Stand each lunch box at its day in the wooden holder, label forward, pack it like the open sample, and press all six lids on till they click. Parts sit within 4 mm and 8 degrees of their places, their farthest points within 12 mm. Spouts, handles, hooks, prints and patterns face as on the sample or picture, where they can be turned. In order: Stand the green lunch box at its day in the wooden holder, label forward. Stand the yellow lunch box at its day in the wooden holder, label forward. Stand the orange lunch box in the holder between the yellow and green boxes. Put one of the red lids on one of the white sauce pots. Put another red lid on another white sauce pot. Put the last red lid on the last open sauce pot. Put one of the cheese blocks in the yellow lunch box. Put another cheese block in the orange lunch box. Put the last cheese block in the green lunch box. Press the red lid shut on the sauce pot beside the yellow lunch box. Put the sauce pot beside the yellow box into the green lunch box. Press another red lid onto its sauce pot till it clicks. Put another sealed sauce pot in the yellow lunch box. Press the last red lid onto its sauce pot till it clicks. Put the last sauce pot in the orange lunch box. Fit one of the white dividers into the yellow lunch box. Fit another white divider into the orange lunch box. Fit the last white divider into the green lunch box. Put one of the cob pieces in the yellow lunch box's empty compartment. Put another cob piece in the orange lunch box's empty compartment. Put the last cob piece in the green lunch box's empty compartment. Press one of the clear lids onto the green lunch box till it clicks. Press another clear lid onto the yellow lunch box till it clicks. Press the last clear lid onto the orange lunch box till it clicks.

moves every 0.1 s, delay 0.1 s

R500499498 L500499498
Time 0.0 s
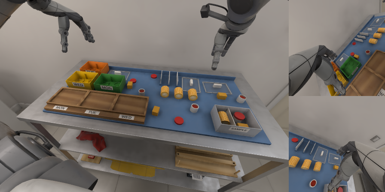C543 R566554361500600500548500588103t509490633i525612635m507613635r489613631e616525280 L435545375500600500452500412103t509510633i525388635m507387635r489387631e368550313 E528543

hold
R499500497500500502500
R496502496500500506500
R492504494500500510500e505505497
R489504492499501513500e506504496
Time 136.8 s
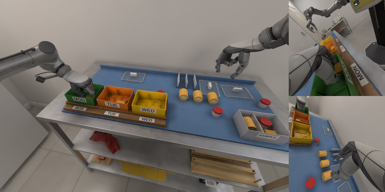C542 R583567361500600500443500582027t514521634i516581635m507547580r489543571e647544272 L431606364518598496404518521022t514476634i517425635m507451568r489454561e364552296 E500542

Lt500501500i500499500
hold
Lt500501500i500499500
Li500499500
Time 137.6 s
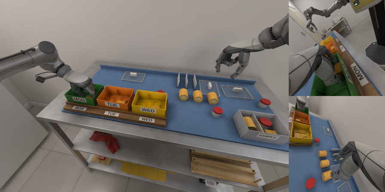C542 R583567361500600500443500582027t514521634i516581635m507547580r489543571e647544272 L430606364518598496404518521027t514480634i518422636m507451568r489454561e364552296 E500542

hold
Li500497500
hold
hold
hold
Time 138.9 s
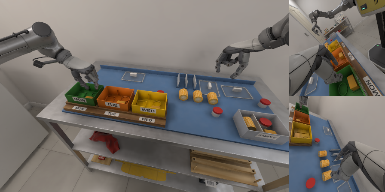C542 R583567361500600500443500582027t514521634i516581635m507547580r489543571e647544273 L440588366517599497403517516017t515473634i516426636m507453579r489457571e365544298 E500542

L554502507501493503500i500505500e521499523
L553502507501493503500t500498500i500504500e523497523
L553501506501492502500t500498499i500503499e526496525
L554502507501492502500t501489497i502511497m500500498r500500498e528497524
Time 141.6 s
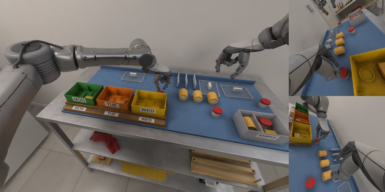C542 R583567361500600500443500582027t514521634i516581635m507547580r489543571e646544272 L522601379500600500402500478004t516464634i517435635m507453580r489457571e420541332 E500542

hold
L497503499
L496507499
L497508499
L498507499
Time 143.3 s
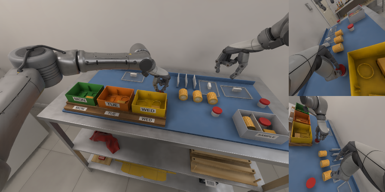C542 R583567362500600500443500582027t514521634i516581635m507547580r489543571e647544274 L521606380499600500403500478000t517462633i518444632m507453577r489456569e421545334 E500542

Lt499503502i498489504m500500502r500500503
Lt499505502i498488504m500501504
L502515499t498507502i498489502
L500511499t499506502i499490502m500500502
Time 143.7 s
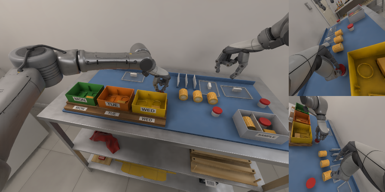C542 R583567362500600500443500582027t514521634i516581635m507547580r489543571e647544274 L521606380499600500403499478000t516463634i518441634m507454579r489457571e421545334 E500542

L499505499t499505501i498490502e499502500
L498500499t499505501i498491502e497499499
L498496498t499506501i498491502e497498499
L498495498501500498500t498509501i498487501
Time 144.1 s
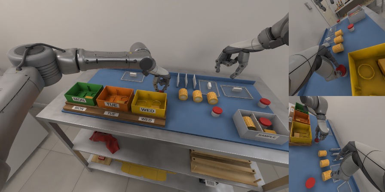C542 R583567361500600500443500582027t514521634i516581635m507547580r489543571e646544273 L521605379499600500402499478008t516467635i516433635m507453581r489456572e421543332 E500542

L498496498501500497500t499507500i500490500
Lt499506499
L498498498501500498500t499507499i501495500
L499498498501500497500t499509499i500493499
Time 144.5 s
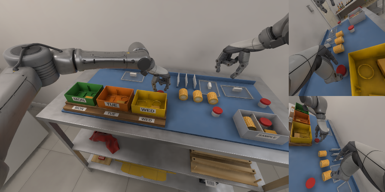C542 R583567361500600500443500582027t514521634i516581635m507547580r489543571e647544272 L521604379502600501403502478022t514476635i516421636m507453581r489456572e419543332 E500542

L498499499
L498499499500500498500
L499499499500500498500
L499499499501500498500
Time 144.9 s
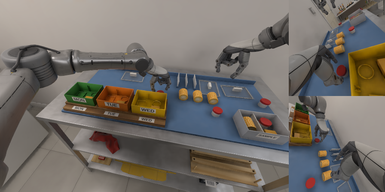C542 R583567361500600500443500582027t514521634i516581635m507547580r489543571e647544272 L521604379506600501403506478033t513484634i516415635m507453581r489456572e417544331 E500542

L498499498501500498500
L498499498
L499499499500500498500
L499499499
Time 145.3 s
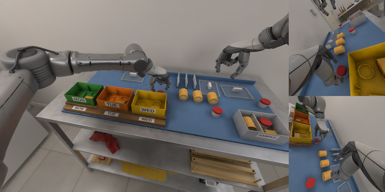C542 R583567361500600500443500582027t514521634i516581635m507547580r489543571e647544272 L521603379508600502403508478033t513484634i516414635m507453581r489456572e416545331 E500542

hold
hold
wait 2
L500504499
L501508499
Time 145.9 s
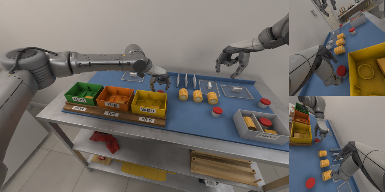C542 R583567361500600500443500582027t514521634i516581635m507547580r489543571e647544272 L521604379509600502403509478033t513484634i516414635m507453581r489456572e415546331 E500542

L501510499
L500509499
L499507498
L499504498
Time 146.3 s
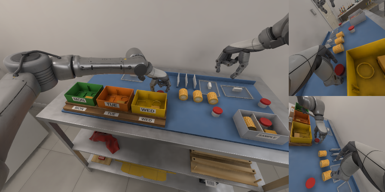C542 R583567361500600500443500582027t514521634i516581635m507547580r489543571e647544272 L521608379509600502403509478033t513484634i516414635m507453581r489456572e416548331 E500542

hold
L499500499
Lt500497500i500501500
Lt501494500i500505500
Lt501491500i500508500
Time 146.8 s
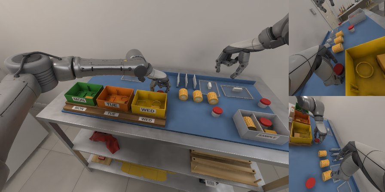C542 R583567361500600500443500582027t514521634i516581635m507547580r489543571e647544272 L521609379509600502403509478032t513482634i516415635m507453581r489456572e416549331 E500542

Lt502490500i500510500
Lt499501500i500501500
Lt500498499i501504499m500500498r500500499
Lt500493498i501508498m500500496r500500497
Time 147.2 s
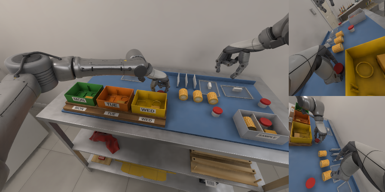C542 R583567361500600500443500582027t514521634i516581635m507547580r489543571e647544272 L521609379509600502403509478024t514477634i516421635m507453581r489456571e416549331 E500542

Lt500490498i501509498
Lt501490499i501510499m500500496r500500497
Lt500490499m500500497r500500497
Lt500490498m500500497r500500497
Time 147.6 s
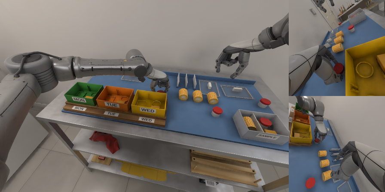C542 R583567361500600500443500582027t514521634i516581635m507547580r489543571e647544272 L521609379509600502403509478021t514476634i517423635m507453575r489456568e416549331 E500542

Lt501490498i501511498m500500497r500500497
Lt500490498m500500497r500499497
L499498499t500490498m500500497r500499497
L499491499t500490498m500500497r500499497
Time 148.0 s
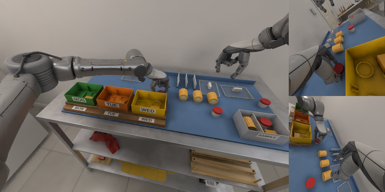C542 R583567361500600500443500582027t514521634i516581635m507547580r489543571e647544272 L521609379509600502403509478021t514476634i516423635m507453572r489456564e416549331 E500542

L499482499t500490498m500499497
L498470498t500490498r500499498e501482500
L494460498t500490498m500499499
L483456498t500490498m500499499r500498499
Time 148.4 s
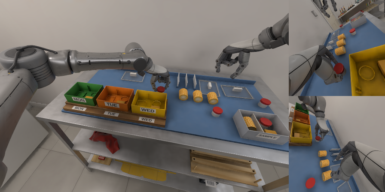C542 R583567361500600500443500582027t514521634i516581635m507547580r489543571e647544272 L521599378509600502403509478022t514476634i516423635m507452568r489455561e415544331 E500542

L470459498t500490498
L456471498t500490498
L448485497t500490498e463493484
L444495497t500490498e462497482
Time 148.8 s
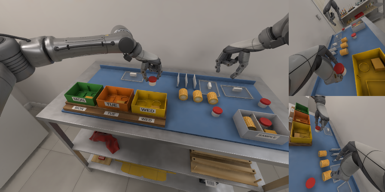C542 R583567361500600500443500582027t514521634i516581635m507547580r489543571e646544272 L507585378509600503403509478022t514476634i516423635m507451567r489453560e405536327 E500542

L443499497t500490498
L443501497t500490498
L443501496t500490498
L443501497499499501500t500490498e469501477
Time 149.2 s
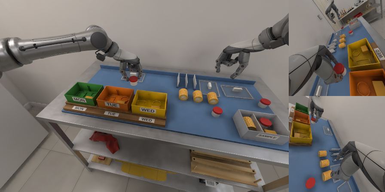C542 R583567361500600500443500582027t514521634i516581635m507547580r489543571e647544272 L483584377509600503403510478022t514476634i516423635m507451567r489453560e388536318 E500542

L443501497t500490498e472499477
L443501497t500490498
L443500497t500490498
L445501497t500490498
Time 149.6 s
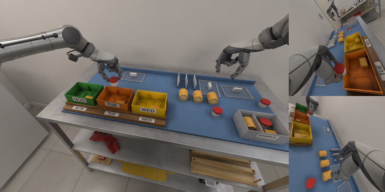C542 R583567361500600500443500582027t514521634i516581635m507547580r489543571e647544272 L459585376509600502403509477022t514476634i516423635m507451567r489453560e374537307 E500542

L448501497t500490498e483500481
L455501497t500490498
L464500498t500490498
L476503499t500490498
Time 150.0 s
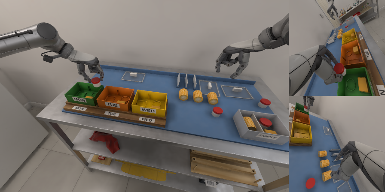C542 R583567361500600500443500582027t514521634i516581635m507547580r489543571e647544272 L438585376509600502403509477022t514476634i516423635m507451567r489453560e365537297 E500542

L486507499t500490498
L493505499t500490498
Lt500490498
Lt500490498
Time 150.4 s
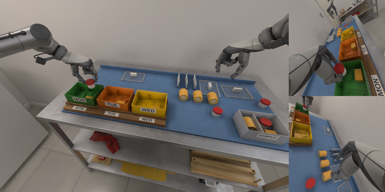C542 R583567361500600500443500582027t514521634i516581635m507547580r489543571e647544272 L433587376509600502403509477022t514476634i516423635m507451567r489453560e363538294 E500542

Lt500490498
Lt500490498
Lt500490498
Lt500490498
Lt500490498
Lt500490498
Lt500490498
L501499499t500490498
Lt500490498
Lt500490498
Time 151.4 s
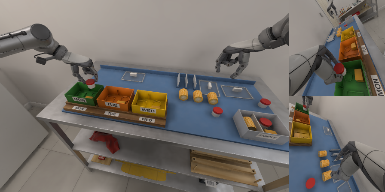C542 R583567361500600500443500582027t514521634i516581635m507547580r489543571e647544272 L433587376508600502403509477022t514476634i516423635m507451567r489453560e363538295 E500542

Lt500490498
Lt500490498
Lt500490498
L500503499500501500500t500490498
L499510501t500490498
L499517502t500490498
L500520501t500490498
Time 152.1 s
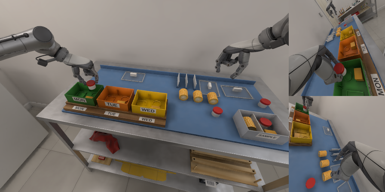C542 R583567361500600500443500582027t514521634i516581635m507547580r489543571e647544272 L433590376508600502403509478022t514476634i516423635m507451567r489453560e363539295 E500542

L500519499t500490498
L500517498501500500500t500490498
L500514498t500490498e501505502
L500512499t500490498e502504503
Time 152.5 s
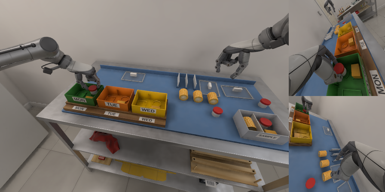C542 R583567361500600500443500582027t514521634i516581635m507547580r489543571e647544272 L433599376508600502403509478022t514476634i516423635m507451567r489453560e363543296 E500542

L500508499t500490498e502503503
L499506499t500490498
L499503499t500490498
L500501499t500490498
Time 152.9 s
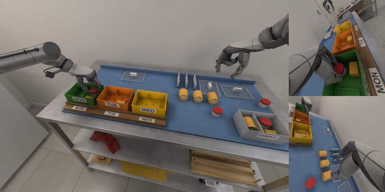C542 R583567361500600500443500582027t514521634i516581635m507547580r489543571e647544272 L433603376508600502403509478022t514476634i516423635m507451567r489453560e364544296 E500542

Lt500490498
Lt500490498
Lt500490498
Lt500490498
Lt500490498
Lt500490498
Lt500490498
Lt500495499i501505499
Lt500500499i500501500
Lt500501500i500499500
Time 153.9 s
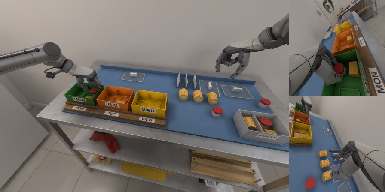C542 R583567361500600500443500582027t514521634i516581635m507547580r489543571e647544272 L433603377508600502403509478022t514476634i516423635m507451567r489453560e364544296 E500542

hold
Lt500501500i500499500
Li500499500
Lt500502500i500497500
Lm500500501
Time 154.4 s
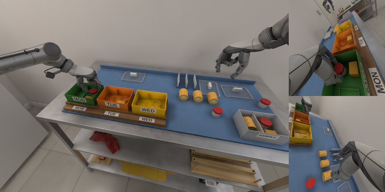C542 R583567361500600500443500582027t514521634i516581635m507547580r489543571e647544272 L433603377508600502403509478027t514479634i516420635m507451567r489453560e364544296 E500542

Lm500501503r500501502
hold
Li500498500
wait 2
R500502496500498500500t501504500i500497500 L500492499i500497500
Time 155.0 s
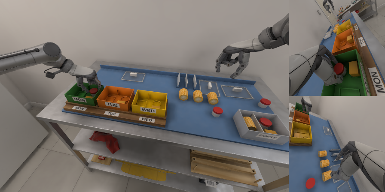C542 R583567361500600500443500582027t514521634i516581635m507547580r489543571e647544272 L433603377508600502403509478027t514480634i516420635m507452570r489454562e364544296 E500542

R501506494500496500500t501507500i500493500 L500483499
R502517490500492500500t502510500i500491500 L500473498
R503529486500489500500t502510500i500489500 L500467498i500501500m500500503r500501503
R504538483500487500500t500501500i500498500 L497465496500495500500i500501500m500501506r500501505
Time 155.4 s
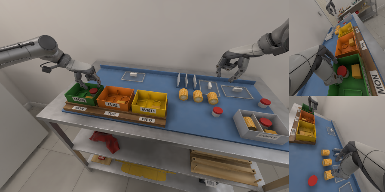C542 R583573358500600500436500577014t515529634i516573635m507547580r489543571e648544270 L433595376508600503403509478029t514480634i516417635m507452570r489454562e363542295 E500542

R504542481500485500500t501510497i502489497m500500498r500500498 L494469492499490501500m500500506r500502507
R503541481500485500500t500501500i500497500m499500500r501500500 L490475489499487501500m500500506e491481482
R503537484500487500500t500502501 L489480487499484501500r500501504
R502530487500489500500t500499501i499501501m500500501r500500501 L488482487499483502500
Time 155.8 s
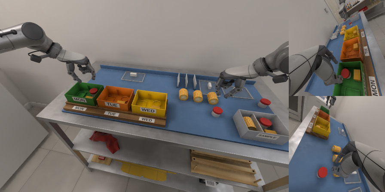C542 R585591351500600500421500561005t516535633i517565635m507547580r490543571e650548263 L430583373507600503407507463028t514480634i516418635m507453578r489456570e360535290 E500542

R501522491500492500500t500506498i501494498 L488482487499483502500
R501516495500496500500t502517494i503482494m500500497r500500497 L488482487499483501500m500500501
R500512497t500501500i500499500m500501500r500501500 L488482487499483501500
R500506498t500506499i501496499m500500499r500500499 L488481487499483502500
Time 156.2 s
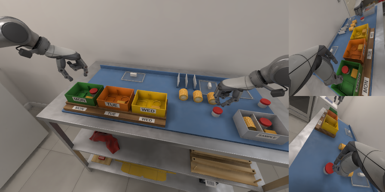C542 R586600348500600500415500553000t518543631i518556632m507547578r489543570e651552260 L424575368504600502420504440028t514480634i516418635m507453580r489456571e356528280 E500542

R500502498t499498501i499503501m500500497r500500497 L488482488499483502500
Rt499494502i499507502m500500501r500500501 L490485489499485501500
L492489491499487501500
L494493493499491501500
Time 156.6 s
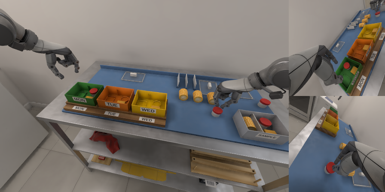C542 R586602348500600500415500553000t517539634i517562635m507547579r489543570e651552260 L420568364501600501437502423028t514480634i516418635m507453580r489456571e354524271 E500542

L496497495499495500500
hold
L499500498
hold
